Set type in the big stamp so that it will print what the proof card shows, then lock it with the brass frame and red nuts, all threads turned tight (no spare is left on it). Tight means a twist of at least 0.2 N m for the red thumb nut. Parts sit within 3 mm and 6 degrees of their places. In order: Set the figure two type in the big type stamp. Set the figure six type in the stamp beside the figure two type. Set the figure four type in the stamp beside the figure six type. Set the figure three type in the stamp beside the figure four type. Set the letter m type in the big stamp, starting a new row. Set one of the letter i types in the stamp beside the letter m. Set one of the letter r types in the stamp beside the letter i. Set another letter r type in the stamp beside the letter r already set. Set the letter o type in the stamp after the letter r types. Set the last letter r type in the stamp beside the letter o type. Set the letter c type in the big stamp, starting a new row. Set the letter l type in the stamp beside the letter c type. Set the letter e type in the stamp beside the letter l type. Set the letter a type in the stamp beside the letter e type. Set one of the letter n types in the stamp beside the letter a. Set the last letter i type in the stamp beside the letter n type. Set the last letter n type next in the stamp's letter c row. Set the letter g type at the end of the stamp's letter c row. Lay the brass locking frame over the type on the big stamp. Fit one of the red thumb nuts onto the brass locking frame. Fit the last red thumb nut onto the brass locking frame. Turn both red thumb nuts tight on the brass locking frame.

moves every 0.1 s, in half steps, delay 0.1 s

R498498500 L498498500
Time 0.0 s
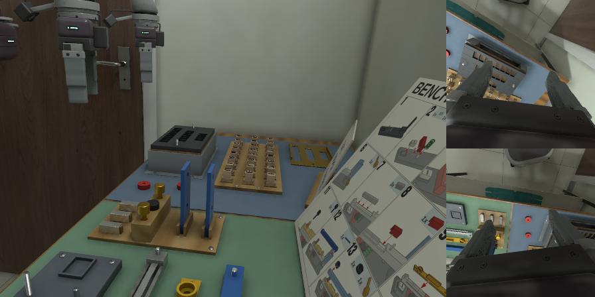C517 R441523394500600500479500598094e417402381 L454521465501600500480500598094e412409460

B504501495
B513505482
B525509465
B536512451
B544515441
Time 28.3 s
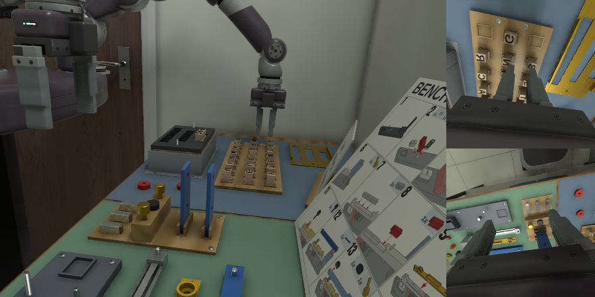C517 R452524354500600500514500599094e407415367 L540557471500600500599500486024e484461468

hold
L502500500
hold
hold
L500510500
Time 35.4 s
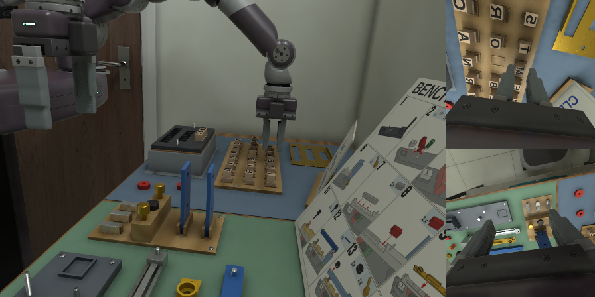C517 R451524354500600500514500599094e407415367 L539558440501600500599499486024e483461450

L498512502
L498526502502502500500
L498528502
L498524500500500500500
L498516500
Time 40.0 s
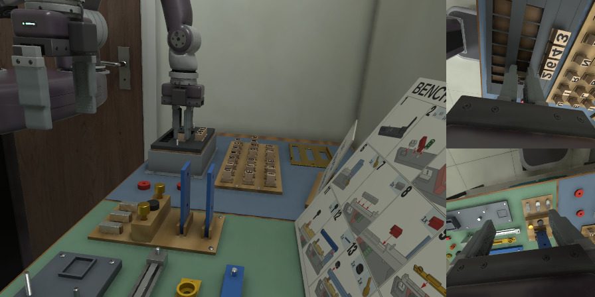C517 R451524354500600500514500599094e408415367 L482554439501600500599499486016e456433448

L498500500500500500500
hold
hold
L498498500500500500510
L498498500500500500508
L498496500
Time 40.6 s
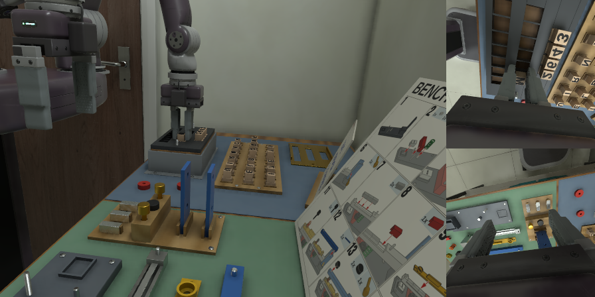C517 R451524354500600500514500599094e408415367 L482554439501600500599499486026e455433448

L500482500
L506468497
L532468482
L564478465
L585494454
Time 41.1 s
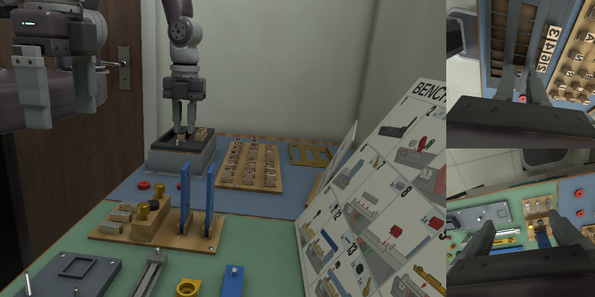C517 R451524354500600500514500599094e407415367 L487548436501600500599499486024e455431447

L588512452
L583534456
L574550462
L551544473
L532532484
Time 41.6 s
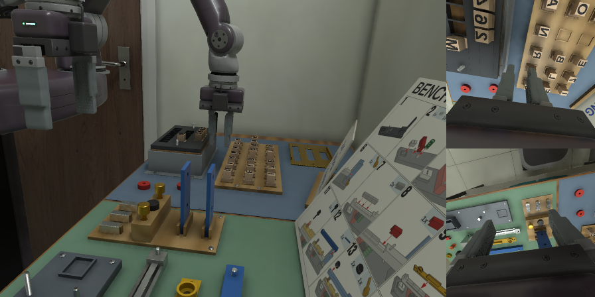C517 R452524354500600500514500599094e407415367 L509555424500600501599500486024e469445440

L515516492
hold
hold
L498498502
hold
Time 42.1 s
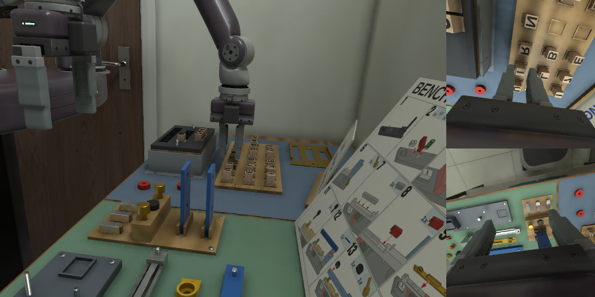C517 R451524354500600500514500599094e407415367 L512558423501600500599499486024e470448440

hold
hold
L498498502
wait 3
L498512498500502500500
L497524496
L500528498
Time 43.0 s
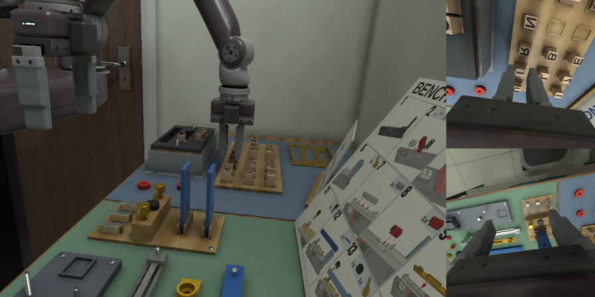C517 R451524354500600500514500599094e407415367 L512560423501600500599499485024e471450439

L500524500
L498516502
L498508502
L498502500
hold
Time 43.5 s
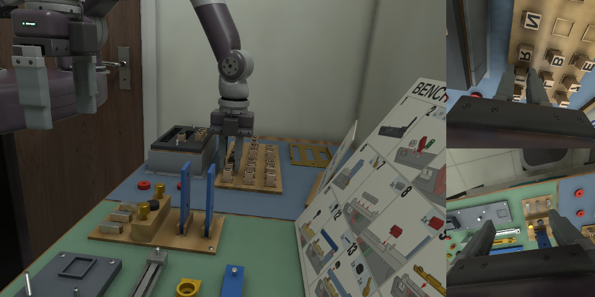C517 R451524354500600500514500599094e407415367 L512565423501600500599499485024e473453438

L498498500500500500476
hold
hold
hold
L498496502
L500484500
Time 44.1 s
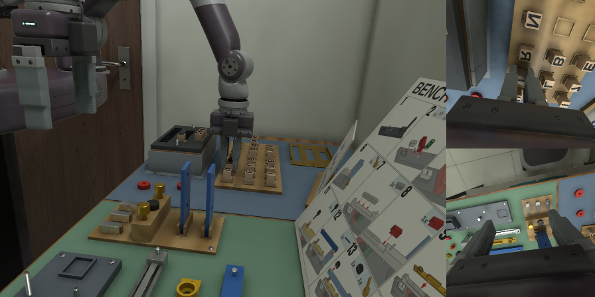C517 R451524354500600500514500599094e407415367 L512565422501600500599499485016e473453438

L498466500
L493440505
L485420510498500500500
L465422525498500502500
L445436542497500505500
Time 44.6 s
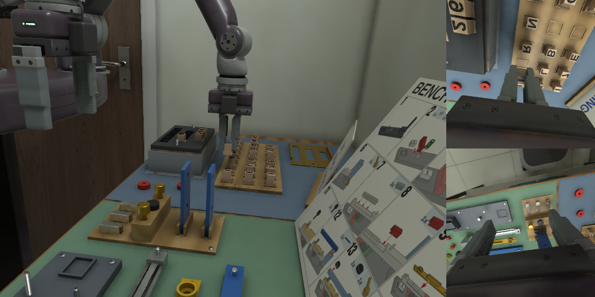C517 R451524354500600500514500599094e407415367 L508549425501600499599499485016e465440443

L430458552497500506500
L423478557497498506500
L419492559495498507500
L421500557495500507500
L436508545
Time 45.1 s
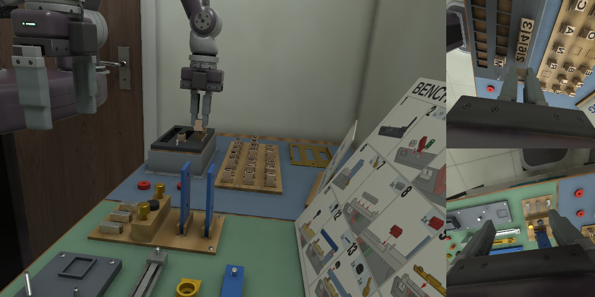C517 R451524354500600500514500599094e408415367 L489544440496600494599503486016e453429453

L454518533499500504500
L474526516
L490526503
L496516501
hold
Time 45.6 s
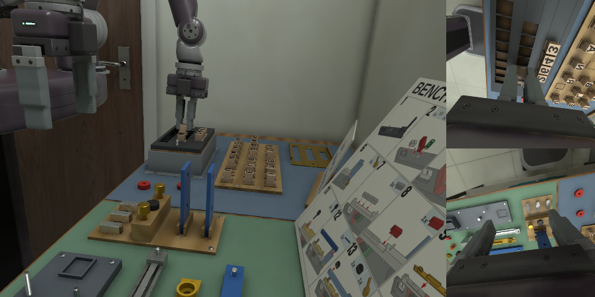C517 R451524354500600500514500599094e407415367 L482550444494600494599505486016e455431454

hold
hold
L500504498
L499508494
L499506496502500498500
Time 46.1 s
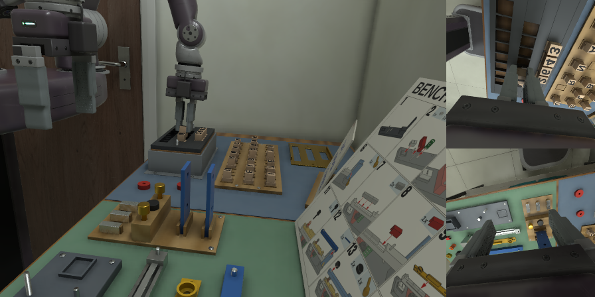C517 R451524354500600500514500599094e407415367 L482551443494600494599505486016e455431454

L500504500
L500504502500500500500
L503502504500500500500
L501504504503500495500
L498508500507500493500
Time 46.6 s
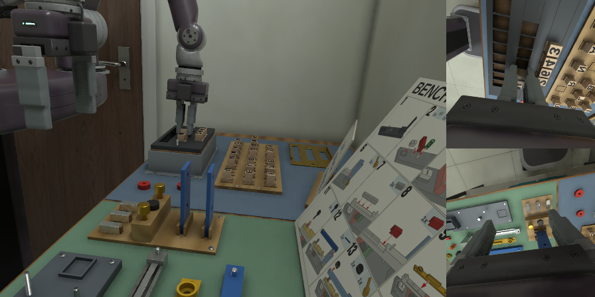C517 R451524354500600500514500599094e408415367 L483552444496600495599503486016e456432453

L498510498509500493500
L498508500507500493500
L498504500
hold
hold
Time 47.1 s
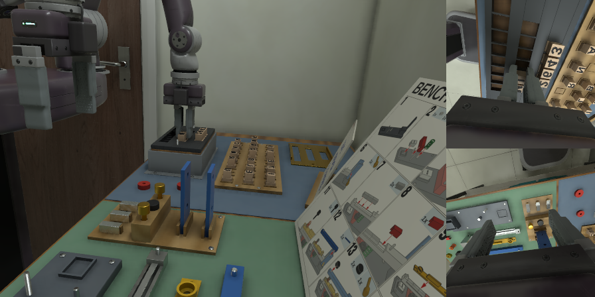C517 R451524354500600500514500599094e408415367 L483554443501600500599499486016e456433451

L498500500500500500510
L498500500500500500508
hold
L498500500
L498496500
L498482500
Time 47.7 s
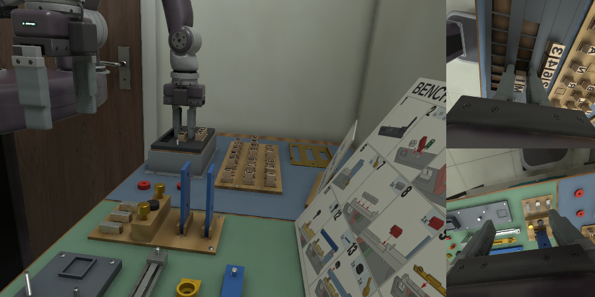C517 R451524354500600500514500599094e408415367 L482554443501600500599499486024e456433451

L504468497
L533468487
L567476477
L587494472
L591512469
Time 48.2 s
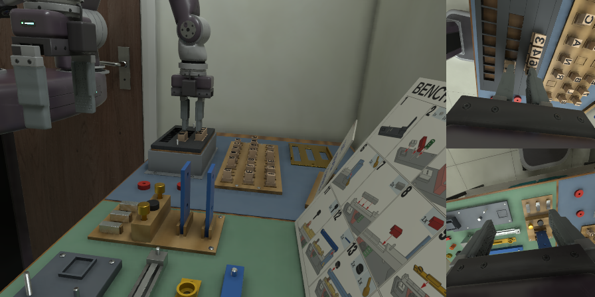C517 R451524354500600500514500599094e407415367 L492547440501600500599499486024e458433450

L587534470
L573550476
L552546483
L533528489
L514514496
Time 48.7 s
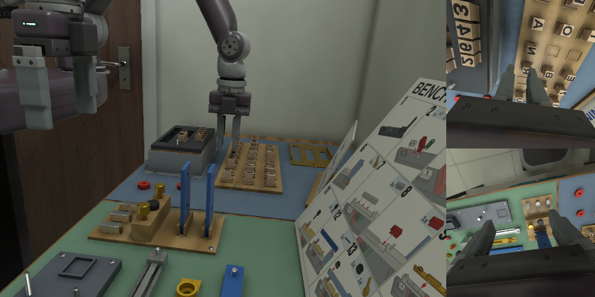C517 R452524354500600500514500599094e407415367 L512557433500600501599500486024e471446445

L502504500
hold
hold
L498510500
L498522502498500500500
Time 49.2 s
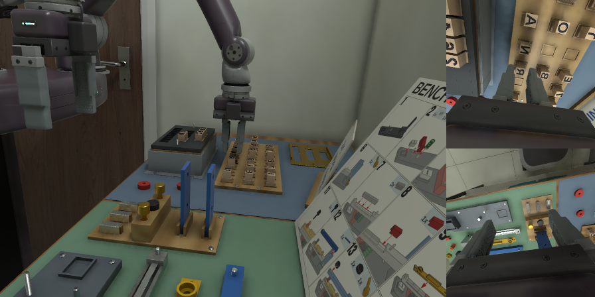C517 R451524354500600500514500599094e407415367 L514559433501600500599499486024e472448445

L498526502
L498524500
L498516500
L500508500
hold
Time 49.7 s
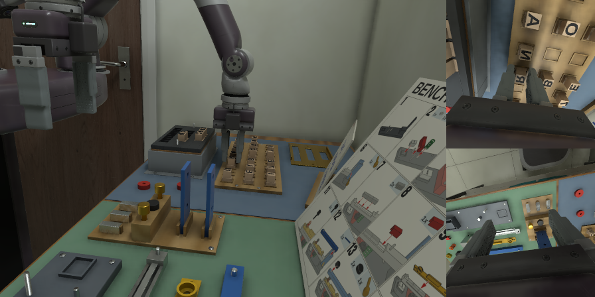C517 R451524354500600500514500599094e407415367 L514565433501600499599499486024e474452445

hold
L498498500500500500476
hold
hold
hold
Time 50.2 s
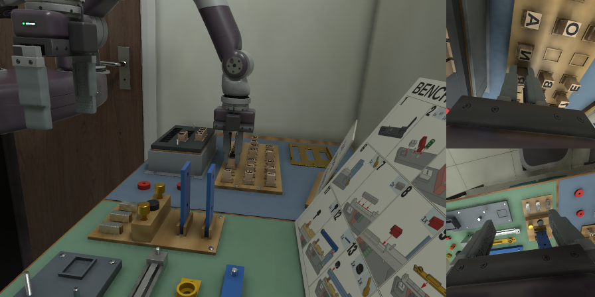C517 R451524354500600500514500599094e407415367 L514565433500600499599499486016e474452445

L498496502
L498480502
L496458503
L487430506
L472412514498500502500
L447422527497500505500
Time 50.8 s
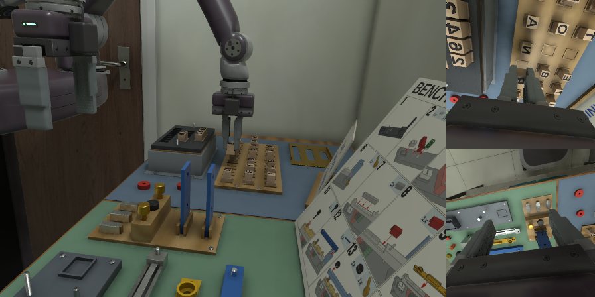C517 R451524354500600500514500599094e407415367 L511551434501600499599499486016e467441448

L423442541497500506500
L407468547497500506500
L402490550495500507500
L413506544495500507500
L432514534
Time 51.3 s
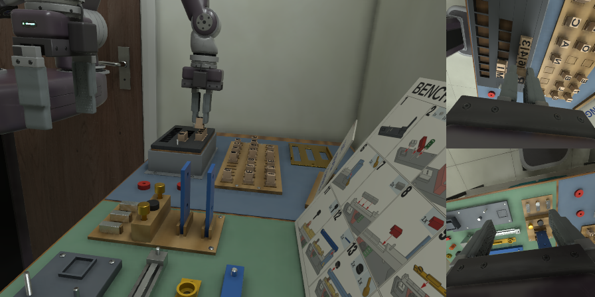C517 R451524354500600500514500599094e408415367 L488544446497600494599503486016e453429456

L460524518
L484530504500500502500
L496522501
hold
hold
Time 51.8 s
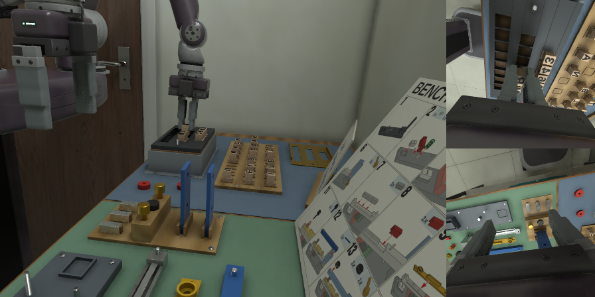C517 R452524354500600500514500599094e407415367 L483550448495600494599504486016e455431457

hold
L496500499
L496504499
L498506498
L500506500
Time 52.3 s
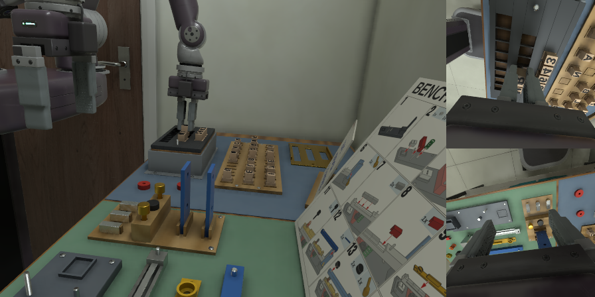C517 R451524354500600500514500599094e408415367 L483551448495600494599504486016e455431456

L503504504
L503502506
L501506504503500495500
L498508500507500493500
L496508501509500493500
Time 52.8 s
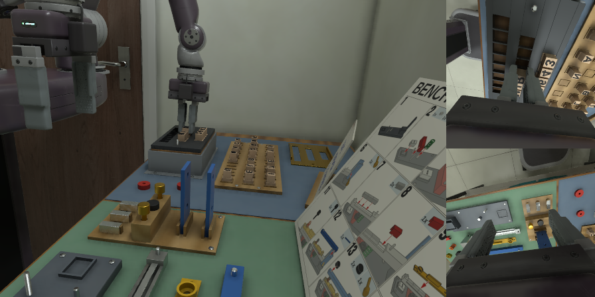C517 R451524353500600500514500599094e408415367 L483552448498600497599502486016e456432456

L496508499507500493500
hold
L498500500
hold
hold
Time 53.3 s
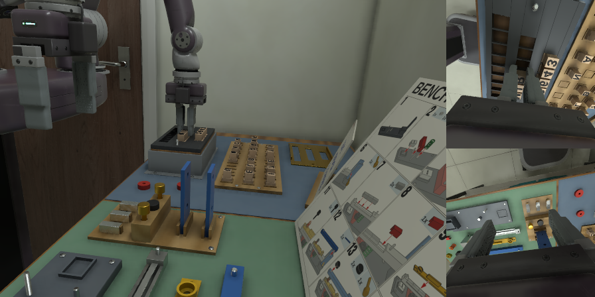C517 R451524354500600500514500599094e408415367 L483554448501600500599499486016e456432454

L498500500500500500510
L498500500500500500508
hold
hold
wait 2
L500490500
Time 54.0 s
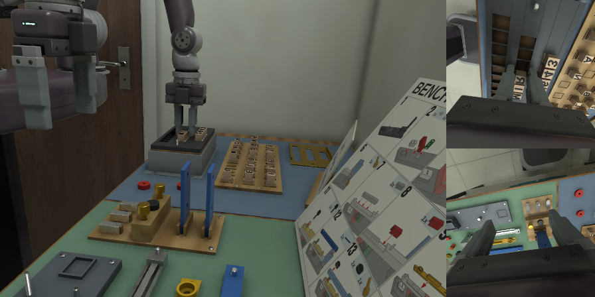C517 R451524354500600500514500599094e408415367 L483554448501600500599499486024e456433454

L500474500
L514466512
L543472535
L566482552
L579492560
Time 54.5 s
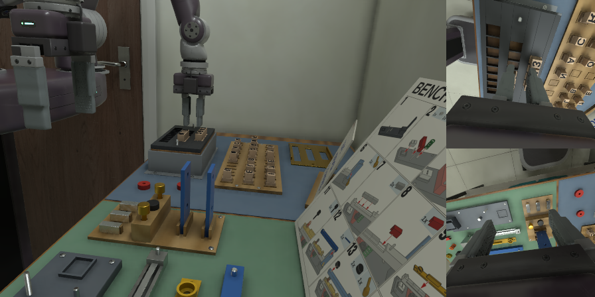C517 R451524354500600500514500599094e407415367 L492547455501600500599499486024e456430459

L581506560
L579518560
L575530558502500498500
L572544555
L556544543
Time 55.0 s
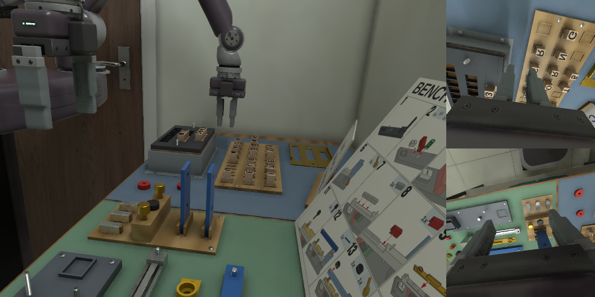C517 R451524354500600500514500599094e407415367 L513553471500600500599500486024e470442468

L541532531
L523518517
L507506505
hold
hold
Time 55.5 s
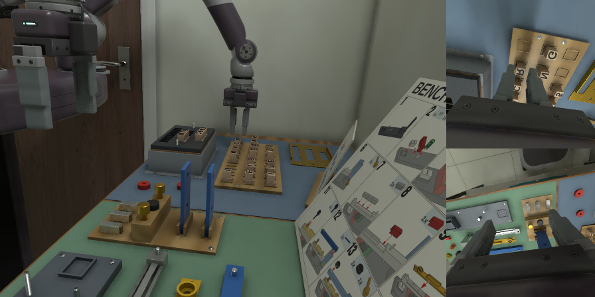C517 R451524354500600500514500599094e407415367 L519558475501600500599499486024e475448470

L498500500
hold
L498500500
L498510498
L498522498
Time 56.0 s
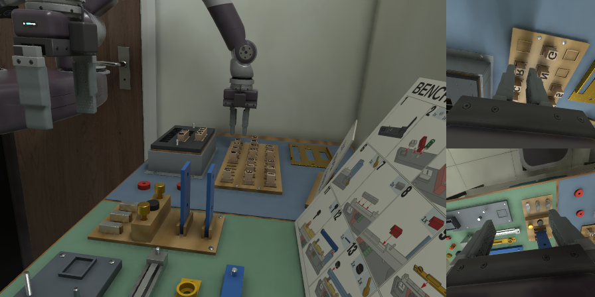C517 R451524354500600500514500599094e407415367 L519559475501600500599499486024e475448470

L500528500
L500526500
L498516500
L498506500
L498502500
